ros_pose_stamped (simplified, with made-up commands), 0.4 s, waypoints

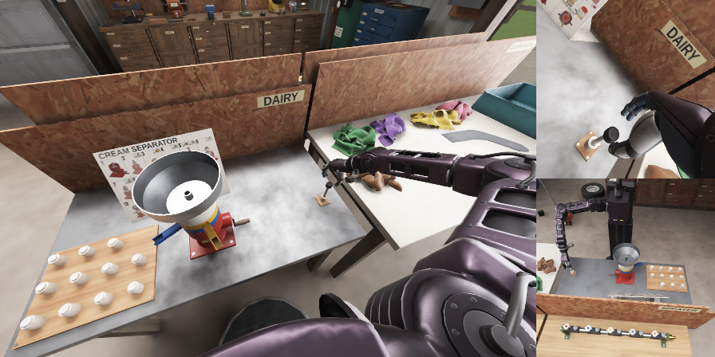R 472 -398 145, 0 0 -100, 96 26 0, 45, tips 12 10 105, 20 68 105, 6 68 106, -8 34 55, -18 33 50. Base. Head -18 50. Camera 123 -27 683, 61 -20 -77, -31 -95 0
pose: {position: {x: 0.4723, y: -0.3978, z: 0.1453}, orientation: {x: -0.607, y: -0.795, z: 0.000, w: 0.002}}
gripper: {position: 0.0454}
thumb: {thumb_x: 0.0123, thumb_y: 0.0103, thumb_z: 0.1045}
index: {index_x: 0.0199, index_y: 0.0683, index_z: 0.1054}
middle: {middle_x: 0.0057, middle_y: 0.0684, middle_z: 0.1057}
ring: {ring_x: -0.0082, ring_y: 0.0338, ring_z: 0.0553}
little: {little_x: -0.0181, little_y: 0.0329, little_z: 0.0498}
base: {forward: 0.0000, left: 0.0000, turn_left: 0.000}
head: {pan: -0.313, tilt: 0.873}

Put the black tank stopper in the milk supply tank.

pose: {position: {x: 0.4722, y: -0.4009, z: 0.1136}, orientation: {x: -0.607, y: -0.795, z: 0.000, w: 0.001}}
gripper: {position: 0.0456}
thumb: {thumb_x: 0.0125, thumb_y: 0.0101, thumb_z: 0.1045}
index: {index_x: 0.0199, index_y: 0.0685, index_z: 0.1054}
middle: {middle_x: 0.0058, middle_y: 0.0685, middle_z: 0.1057}
ring: {ring_x: -0.0082, ring_y: 0.0338, ring_z: 0.0554}
little: {little_x: -0.0180, little_y: 0.0329, little_z: 0.0499}
base: {forward: 0.0000, left: 0.0001, turn_left: 0.000}
